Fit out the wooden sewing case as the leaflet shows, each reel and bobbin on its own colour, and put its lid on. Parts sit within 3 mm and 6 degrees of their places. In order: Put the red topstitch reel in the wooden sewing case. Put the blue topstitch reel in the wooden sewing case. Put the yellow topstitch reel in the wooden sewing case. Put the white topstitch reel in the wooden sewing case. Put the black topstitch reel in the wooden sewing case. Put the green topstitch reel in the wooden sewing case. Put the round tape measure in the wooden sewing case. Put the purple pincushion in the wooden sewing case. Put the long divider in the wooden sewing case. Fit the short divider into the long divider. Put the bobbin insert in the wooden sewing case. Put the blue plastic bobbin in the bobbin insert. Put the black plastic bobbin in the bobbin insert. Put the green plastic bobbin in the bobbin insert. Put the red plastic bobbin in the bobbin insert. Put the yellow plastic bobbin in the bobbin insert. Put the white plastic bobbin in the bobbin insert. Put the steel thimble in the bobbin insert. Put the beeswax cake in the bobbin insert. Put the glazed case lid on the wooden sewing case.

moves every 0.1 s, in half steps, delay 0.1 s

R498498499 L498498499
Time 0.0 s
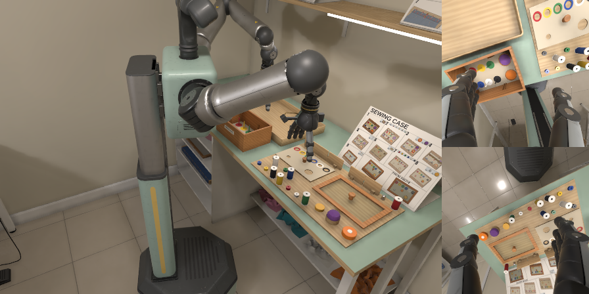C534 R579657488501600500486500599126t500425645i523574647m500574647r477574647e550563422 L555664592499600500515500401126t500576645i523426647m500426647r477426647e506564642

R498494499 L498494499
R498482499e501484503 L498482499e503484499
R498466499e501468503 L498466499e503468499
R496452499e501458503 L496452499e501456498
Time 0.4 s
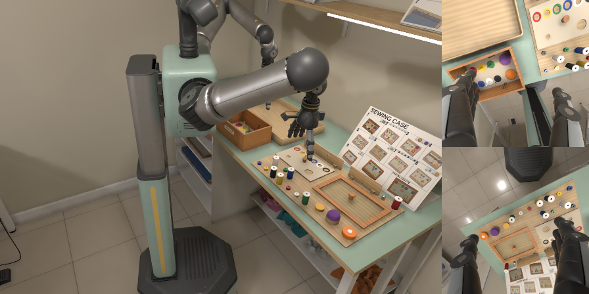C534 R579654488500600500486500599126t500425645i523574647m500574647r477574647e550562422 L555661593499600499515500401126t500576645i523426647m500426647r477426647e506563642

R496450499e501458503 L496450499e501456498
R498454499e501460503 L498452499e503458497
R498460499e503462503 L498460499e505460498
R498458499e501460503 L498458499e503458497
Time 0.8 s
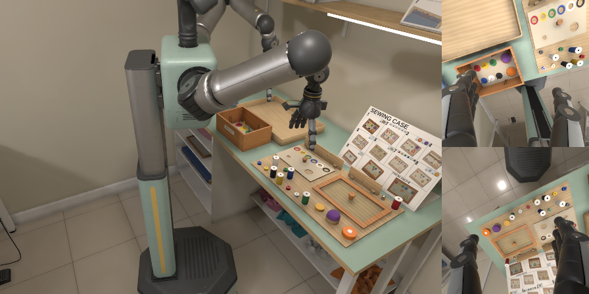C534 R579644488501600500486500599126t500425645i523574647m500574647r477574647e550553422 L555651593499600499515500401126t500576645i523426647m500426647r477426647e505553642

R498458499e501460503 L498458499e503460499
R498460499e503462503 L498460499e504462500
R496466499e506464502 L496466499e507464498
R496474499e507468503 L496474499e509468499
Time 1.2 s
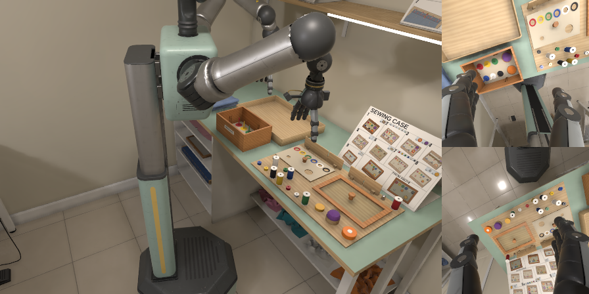C534 R579636488500600500486500599126t500425645i523574647m500574647r477574647e550544422 L555642593499600499515500401126t500576645i523426647m500426647r477426647e505544642

hold
hold
R498500499
hold
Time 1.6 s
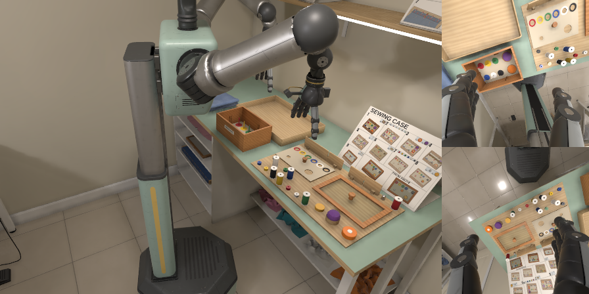C534 R579634488500600500486500599126t500425645i523574647m500574647r477574647e550540422 L554640593499600499515500401126t500576645i523426647m500426647r477426647e506540642

hold
R508514501t500502500i500498500m500498500r500498500 L492498516
R522534504t500505500i500495500m500495500r500495500 L486498537500496500500
R537558510t500508500i500492500m500492500r500492500 L478496564500488500500
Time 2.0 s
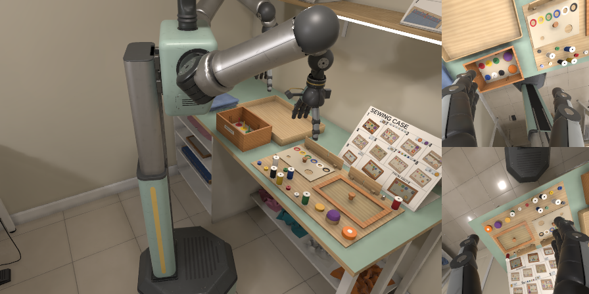C534 R581636488500600500486500599126t500426645i523573647m500573647r477573647e551540423 L554640595499600499515500401126t500576645i523426647m500426647r477426647e505541643

R548574514t500510500i500490500m500490500r500490500 L472496581500482500500
R554584516501498498500t500510500i500489500m500489500r500489500e542542542 L464498585500474500500e427508530
R555586514501498498500t500508500i500489500m500489500r500489500 L459496581500466500500e426490515
R555586512501498498500t500507499i500489499m500489499r500489499 L455494573503464499500e427490511
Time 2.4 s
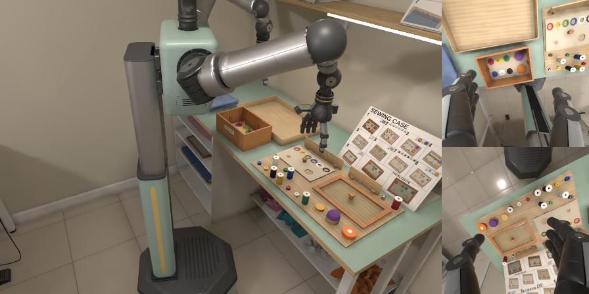C534 R591650491500600500485500599109t500435646i523562647m500562647r477562647e559548429 L549640610499600499528499404126t500576645i523426647m500426647r477426647e491544651

R556588510501498498500t500506499i500489499m500489499r500489499e542576537 L453494568503464499500e430496510
R556588510501498498500t500506500i500489500m500489500r500489500e540582536 L449494566502464501500e431498506
R555588512501498498500t500507499i500489500m500489500r500489500 L446494563502464501500e431496502
R555592512501496498500t500508499i500489500m500489500r500489500e528580545 L441496561502464501500e429490495
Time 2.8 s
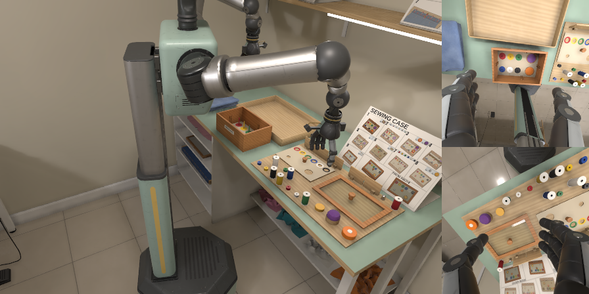C534 R605672494500600500484500599087t500443645i523548646m500548646r477548646e568563438 L537639627500600499555499417126t500576645i523426647m500426647r477426647e473544654

R551592513t500510500i500488500m500488500r500488500e524586545 L435496559502464501500e428482486
R544590508t500510500i500488500m500488500r500488500e517574547 L431496553502464501500e427486483
R536584507t500510500i500488500m500488500r500488500e512566547 L429496548500464500500e427494483
R522564504t500510500i500495500m500495500r500495500e506558530 L424496542500464500500e431496478
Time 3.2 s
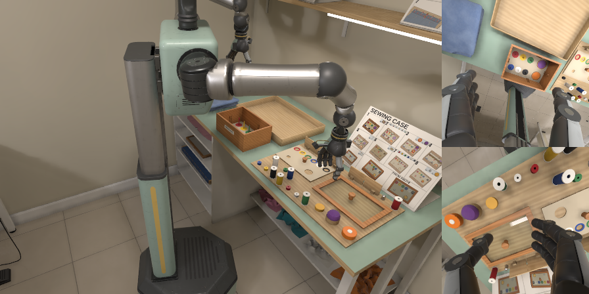C534 R616693497499600500482500598064t500453645i523534647m500534647r477534647e573579448 L524639640501600499576499435126t500576645i523426647m500426647r477426647e456543652

R510542502t500510500i500495500m500495500r500495500e501550513 L422496537501466503500
R503520497t500511500i500496500m500496500r500496500 L419496534501466503500
R499504497t500512500 L418496531500466500500
Rt500503500i500498500m500498500r500498500 L415496528500472500500e429498461
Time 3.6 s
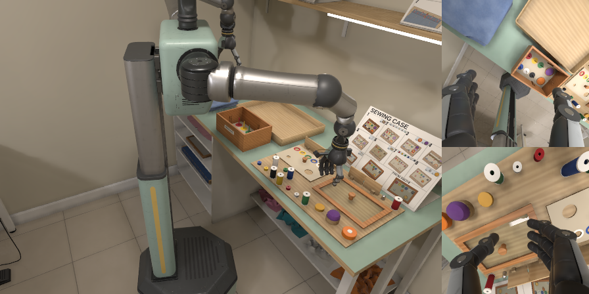C534 R618701497500600500482500598047t500464645i523528646m500528646r477528646e573589452 L508639648500600499590499457126t500576645i523426647m500426647r477426647e439540645

Rt500512498i500493499m500493499r500493499 L417496522502480501500
Rt500502500i500499500m500499500r500499500 L434498516502488501500
L457498507
Rt500501501i500503501m500503501r500503501 L480498501
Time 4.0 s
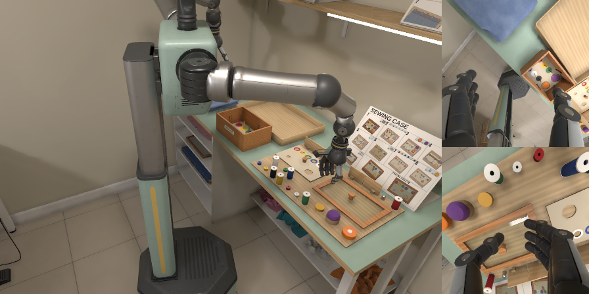C534 R618701498500600500482500598035t500471644i523524646m500524646r477524646e573589452 L492639653501600499595499469126t500576645i523426647m500426647r477426647e424539636

L494498498499500502500
hold
hold
hold
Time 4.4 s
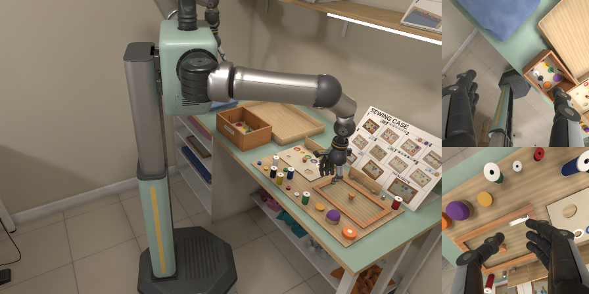C534 R618701498500600500482500598037t500472645i523526647m500526647r477526647e573589452 L491639653500600499595500469126t500576645i523426647m500426647r477426647e423539634

hold
R498498495 L497496497
R498496495 L495496496
hold
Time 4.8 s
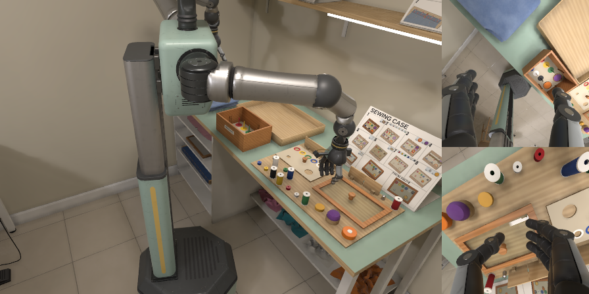C534 R618701497500600500482500598037t500472645i523526647m500526647r477526647e573589452 L491638653500600499595500469126t500576645i523426647m500426647r477426647e423539634

R497498497
hold
hold
B501499500
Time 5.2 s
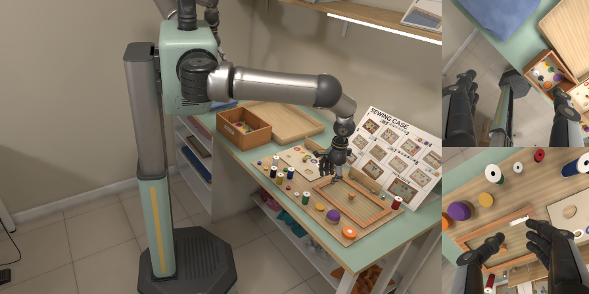C534 R618701497500600500482500598037t500472645i523526647m500526647r477526647e573589451 L490638653500600499595500469126t500576645i523426647m500426647r477426647e423539634

B506495502
B515488504
L503496493 B524481506
B533474508
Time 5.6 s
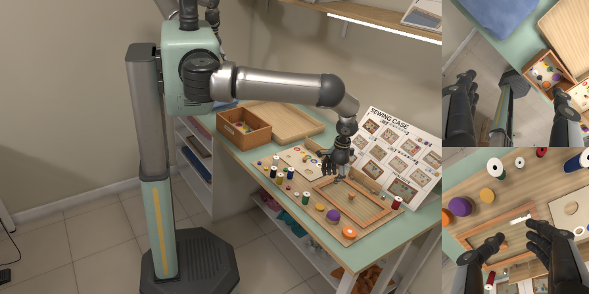C534 R620700497501600500481501598037t500472645i523526647m500526647r477526647e577589450 L492638652500600499595499470126t500576645i523426647m500426647r477426647e425539632

B539468511
B545464512
B548461513
B550460513
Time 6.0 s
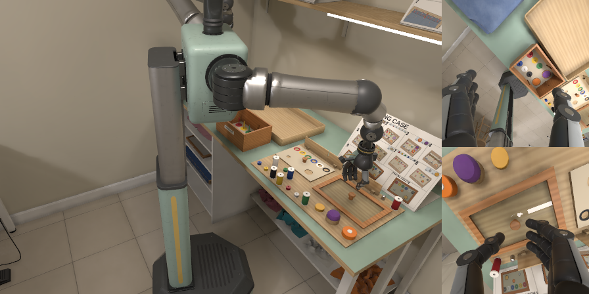C534 R643701489500600500478500598037t500472645i523526647m500526647r477526647e597589443 L510638640500600499596500473126t500576645i523426647m500426647r477426647e440538620

B550460513
B549461513
B545464512
B539468510
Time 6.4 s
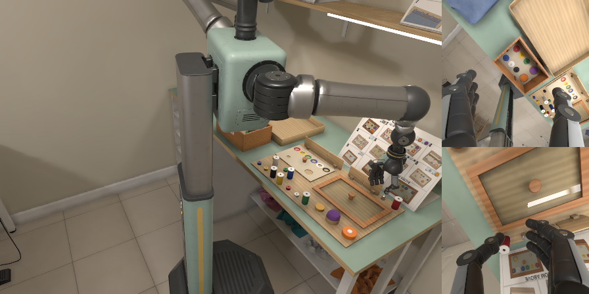C534 R665701484500600500474500597037t500472645i523526647m500526647r477526647e625589435 L527638629500600499597500477126t500576645i523426647m500426647r477426647e460538605

B533474509
B525480507
B516487504
hold
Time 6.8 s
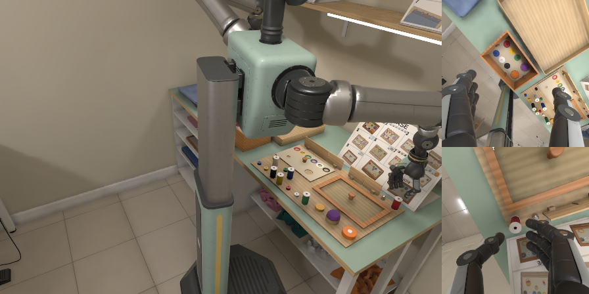C534 R684701479500600500472500596037t500472645i523526647m500526647r477526647e643588430 L541638621500600499598500480126t500576645i523426647m500426647r477426647e474538595

hold
hold
hold
hold
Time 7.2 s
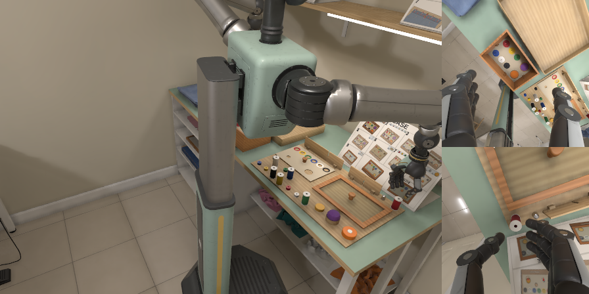C534 R684700480501600500472500596037t500472645i523526647m500526647r477526647e645588429 L540638621500600499598500480126t500576645i523426647m500426647r477426647e475538594

L506498496
hold
hold
hold
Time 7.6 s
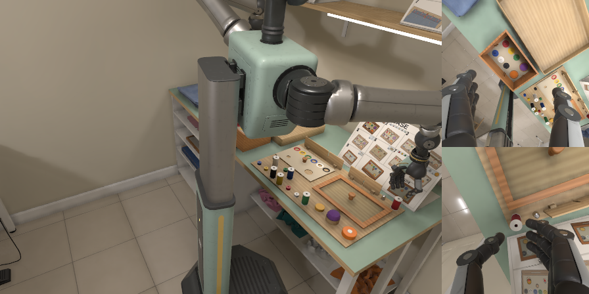C534 R685701479500600500472500596037t500472645i523526647m500526647r477526647e645589429 L542638621500600499598500480126t500576645i523426647m500426647r477426647e476538595

hold
R498516499
R500534500
R499548502
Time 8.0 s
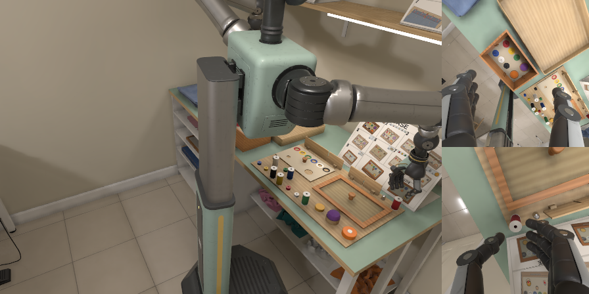C534 R684702480501600500472500596037t500472645i523526647m500526647r477526647e645589430 L541638621500600499598500480126t500576645i523426647m500426647r477426647e476538594

R499550502
R496542499
R497526497
R497512497
